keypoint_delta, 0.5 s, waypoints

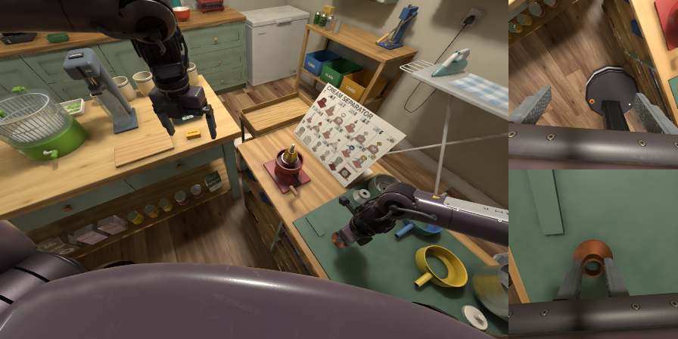R 325 650 162, 0 100 0, 88 0 47, 28. L -172 317 357, 0 100 0, 99 0 -12, 110. Base. Camera 691, 0 81 59, 100 0 0

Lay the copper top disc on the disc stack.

R426390638509500504493500495 L500500500499500500499500500 B500500500
